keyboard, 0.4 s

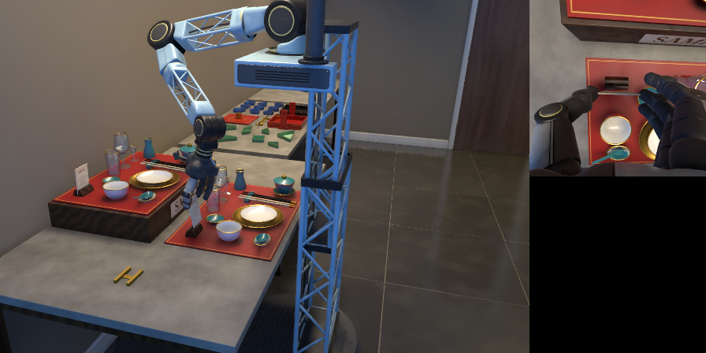R -241 677 1505, -25 96 12, 29 -4 96, 67, tips 0 -44 176, 30 51 178, 0 47 178, -30 51 178. Base. Camera 826, 1 37 93, 100 -2 0

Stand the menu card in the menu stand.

> d3 f4 i3 q1 j8 x4
